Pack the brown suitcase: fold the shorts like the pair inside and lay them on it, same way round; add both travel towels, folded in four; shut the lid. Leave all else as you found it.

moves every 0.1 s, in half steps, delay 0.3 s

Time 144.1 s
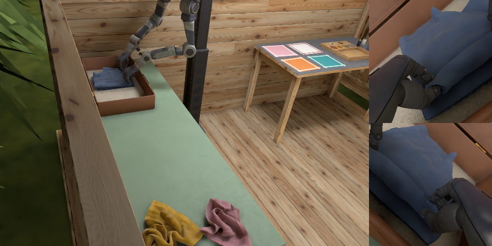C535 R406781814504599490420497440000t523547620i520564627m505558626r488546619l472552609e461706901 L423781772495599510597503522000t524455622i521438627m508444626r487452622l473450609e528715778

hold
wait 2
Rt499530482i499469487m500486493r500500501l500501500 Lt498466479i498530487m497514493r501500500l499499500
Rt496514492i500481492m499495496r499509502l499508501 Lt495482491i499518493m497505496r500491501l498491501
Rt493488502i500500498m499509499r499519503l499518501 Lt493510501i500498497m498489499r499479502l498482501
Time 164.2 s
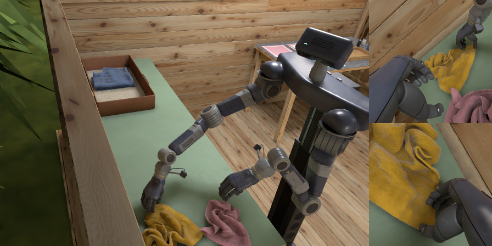C535 R491788491500600499456499410037t514520625i521573625m504573625r487573622l473575609e552712568 L565733466483599504596515522050t515486625i521421626m504420625r487421622l473418609e648745472

hold
hold
R504508504m499501501
hold
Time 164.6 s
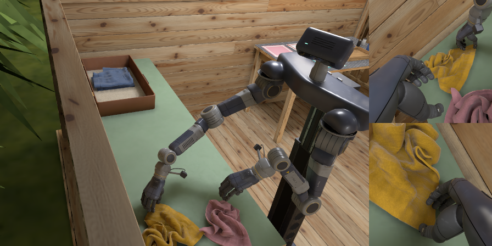C535 R491788491500600499456499410037t515520625i521572625m504573625r487573622l473575609e552712567 L565733466483599504596515522050t515486625i521421626m504420625r487421622l473418609e648745472

R504506502
Rt501502499i501501500
Rm500501501
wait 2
Rt500503500i500497500m500496500r500496500l500496500
R506506505t500503501i500496500m500495500r500495500l500495500
R506508505i500496500m500495500r500495500l500495500
Rt500504500i500496500m500495500r500495500l500495500
Rt500505500i500496500m500495500r500495500l500495500
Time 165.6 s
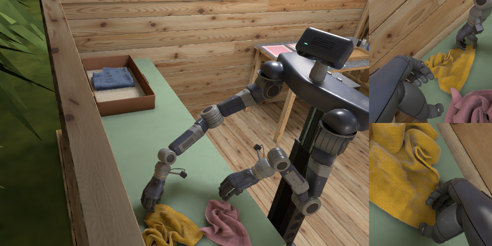C535 R491788491500600499456499410033t515522624i521571625m504570625r487571622l473573609e552712568 L565733466483599504596515522050t515486625i521421626m504420625r487421622l473418609e648745472

Rt500505500i500496500m500495500r500495500l500495500
Rt500505500i500495500m500495500r500495500l500495500
Rt500506500i500495500m500495500r500495500l500495500
R504510504t500506500i500495500m500495500r500495500l500495500
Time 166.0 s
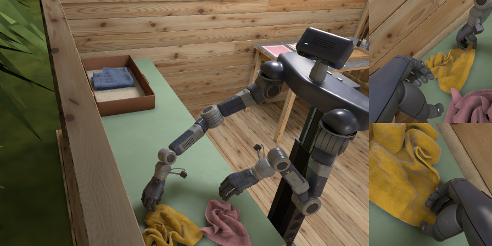C535 R491788491500600499456499410025t515525624i521567625m504564625r487565622l472567609e552712568 L565733466483599504596515522050t515486625i521421626m504420625r487421622l473418609e648745472

Rt500506500i500495500m500495500r500494500l500495500
Rt500507499i500495500m500495500r500494500l500494500
R504508504t500508499i500495500m500495500r500494500l500494500
Ri500495500m500495500r500494500l500494500
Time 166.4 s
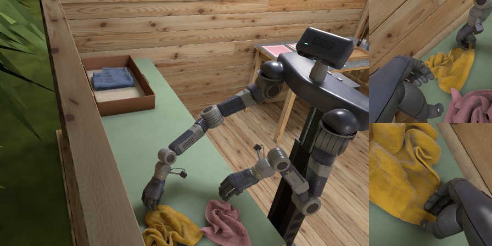C535 R491788491500600499456499410016t515529625i521561625m504558625r487558622l472560609e552712568 L565733466483599504596515522050t515486625i521421626m504420625r487421622l473418609e648745472

Rt501506500i500495500m500495500r500494500l501494500
Rt501506500i500494500m500495500r500495500l501495500
Rt501502500i500493500m500494500
Ri500492498m500499499
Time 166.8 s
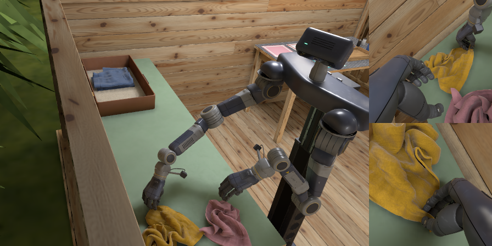C535 R491788490500600499456499410005t514534625i521556626m504553625r487551622l472553609e552712568 L565733466483599504596515522050t515486625i521421626m504420625r487421622l473418609e648745472

Rt502522492i499488495m501494496
Rt505540482i497481491m502489494
Rt508551470i496475486m502485492
R504510504
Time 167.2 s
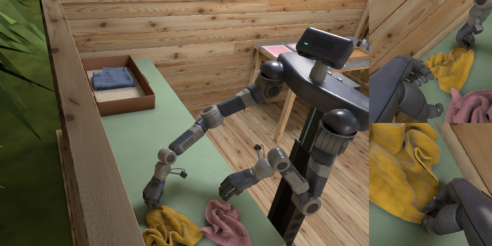C535 R491788490500600499456499410003t514533626i522551626m503551626r487547622l473549609e552712568 L565733466483599504596515522050t515486625i521421626m504420625r487421622l473418609e648745472

hold
R504508504
hold
hold
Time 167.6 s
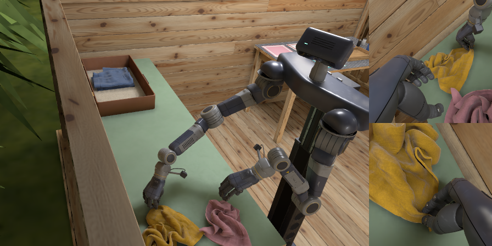C535 R491788490500600499456499410001t514536625i522551626m503552626r487547622l473549609e552712568 L565733466483599504596515522050t515486625i521421626m504420625r487421622l473418609e648745472

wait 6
R504506504
hold
hold
R503508506
hold
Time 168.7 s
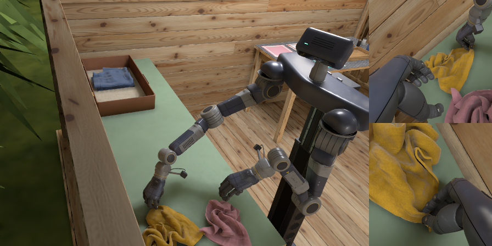C535 R491788490500600499456499410001t514536625i522551626m503552626r487547622l473549609e552712568 L565733466483599504596515522050t515486625i521421626m504420625r487421622l473418609e648745472

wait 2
R501502512
R500496520502504498500
R499488532502506498500
R498482540502508498500t508549471i496473486m503483491
R498484544500510500500
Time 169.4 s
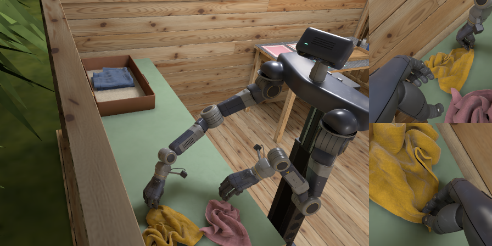C535 R491787491500600499456499410001t514536625i522551626m503552626r487547622l473549609e552712569 L565733466483599504596515522050t515486625i521421626m504420625r487421622l473418609e648745472

R496490544500508500500t508549470m503482491
R494494544500508500500t508550470i496473485
R494494544500508500500
R494496546502510500500t508551470
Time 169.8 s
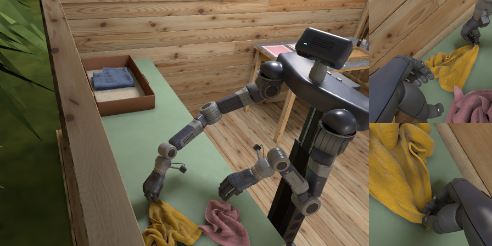C535 R490785499501600500450500413001t514536625i522550626m503552627r487547622l473549609e552713578 L565733466483599504596515522050t515486625i521421626m504420625r487421622l473418609e648745472

R492496545502510500500e501498530
R494496546500508500500e503498530
R494496546500508500500m503481490e505500531
R494498546500508498500
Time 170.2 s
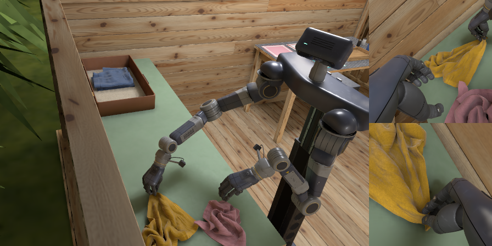C535 R488784509500600501445501417000t514536625i522550626m503552627r487547622l473549609e553714586 L565733466483599504596515522050t515486625i521421626m504420625r487421622l473418609e648745472

R494498546500510500500
R494498546500510500500
R496498546500510500500
R496498546500510500500
